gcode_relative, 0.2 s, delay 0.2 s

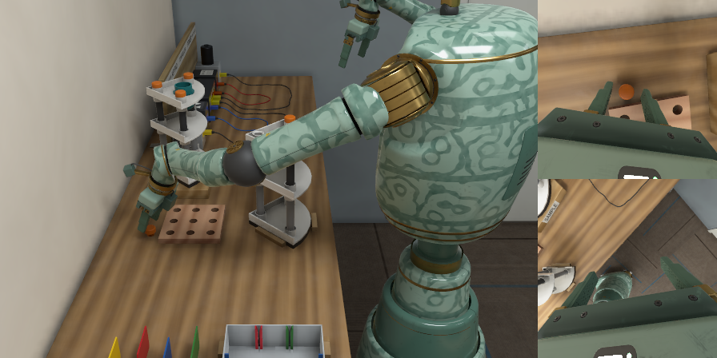R 419 -309 337, 27 0 -96, 0 -100 0, 110. L 636 353 44, 39 9 -92, 22 -97 0, 50. Base. Camera -344 1190 850, 51 -71 -48, -82 -58 -2

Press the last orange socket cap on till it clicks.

T2 G91 G1 X-0.9 Y-0.1 Z-1.9
